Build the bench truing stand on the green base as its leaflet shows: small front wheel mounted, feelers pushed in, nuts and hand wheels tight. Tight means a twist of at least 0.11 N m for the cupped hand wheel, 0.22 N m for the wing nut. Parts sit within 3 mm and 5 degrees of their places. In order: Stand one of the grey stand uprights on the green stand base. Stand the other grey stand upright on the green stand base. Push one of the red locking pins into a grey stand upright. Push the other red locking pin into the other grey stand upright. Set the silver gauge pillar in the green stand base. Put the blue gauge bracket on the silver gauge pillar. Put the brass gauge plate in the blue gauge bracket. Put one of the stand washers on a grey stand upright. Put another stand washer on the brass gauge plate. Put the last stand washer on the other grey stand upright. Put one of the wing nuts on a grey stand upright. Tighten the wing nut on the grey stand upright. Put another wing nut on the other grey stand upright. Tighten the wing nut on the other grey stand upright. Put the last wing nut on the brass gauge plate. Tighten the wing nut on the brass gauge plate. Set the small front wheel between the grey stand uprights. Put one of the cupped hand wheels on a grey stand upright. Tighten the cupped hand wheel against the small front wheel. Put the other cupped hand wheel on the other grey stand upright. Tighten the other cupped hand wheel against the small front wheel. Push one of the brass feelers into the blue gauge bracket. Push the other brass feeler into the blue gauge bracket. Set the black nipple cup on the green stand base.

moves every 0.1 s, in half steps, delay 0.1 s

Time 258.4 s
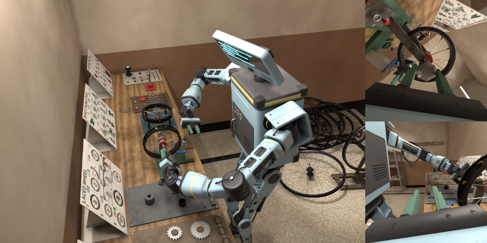C535 R510752571524501403405480476032e529720688 L469753535477499597440422485046e546724450

L494498499487500554500
L493498497487500554500
L493498497489500553500
L493498497491500542500
L500500500502500489500
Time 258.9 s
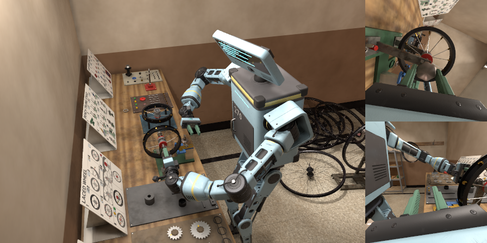C535 R510752571524501403405480476032e529720688 L469753535477500597489401497046e548729451

L500500500
hold
hold
hold
L500500500498500508500
L500500500497500517500
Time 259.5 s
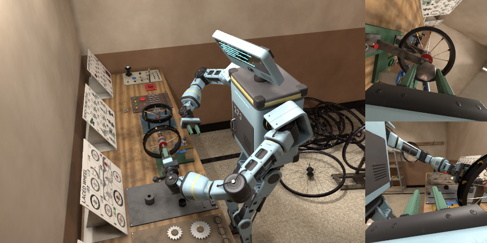C535 R510752571524501403405480476032e529720688 L469753535477499597481402495046e548729451

hold
hold
L500500500499500503500
hold
R499498506 L500500500499500503514
R494496528
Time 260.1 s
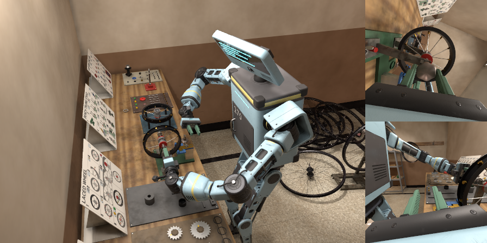C535 R510752571524501403405480476032e529720688 L469753535477500597488401497047e548729451

R489494553 L501500497500500500500
R483492576 L509498477
R482490589 L523496459
R484490582 L540490459
R486490569 L555484471
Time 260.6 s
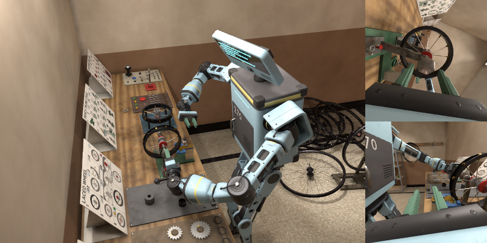C535 R506750589524501403405480477032e535713695 L473752529477500597489401497060e551728447

R484490568 L568484479
R484492568 L572488486e552484452
R491496542 L548494493e525474469
R497498514 Le497468488
R498500501 L500500500e481462496
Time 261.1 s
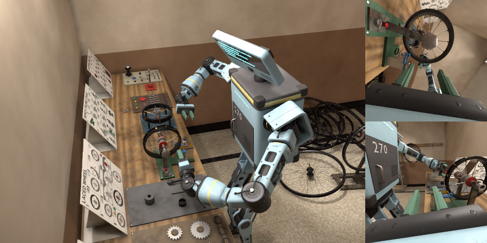C535 R503747604524501403405480477032e541706699 L488749525477500597489401497060e563724436

Le477462498
Le477462501
Le478460503
Le477460505
L502502499e478462507
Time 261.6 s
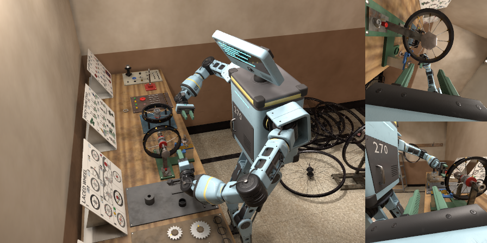C535 R502747604524501403405480477032e541706699 L488750525477499597489401497060e557714435

Le477462508
Le474460512
Le473460513
L500498500500502500500e473458518
R499500503 L506502501499502498494e477464515
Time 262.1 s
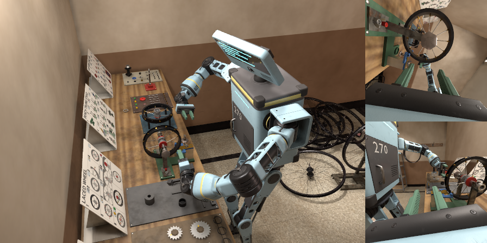C535 R502748604524501403405480476032e541706699 L488749525476499597489401496060e551703438

R494496530 L533496507496500505500e506476491
R487494561 L567498518492498510500e534490471
R485490572 L573490546483496521500
R487490568 L562486576474496529500
R481492577 L551492593470498534500
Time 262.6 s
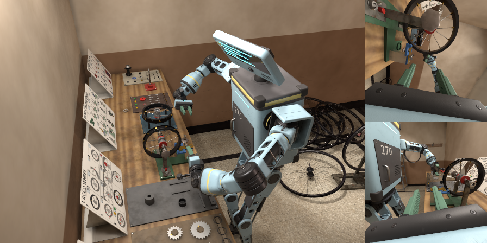C535 R500746616524501403405480477032e543703700 L500748533474506596500400506054e554698435

R479490588 L543492599468498538500
R483490576 L537498597465500537500
R488492555 L531504592465502537500
R492496532 L518508586466502536500e489608548
R497500514 L508514585465502535500e472590566
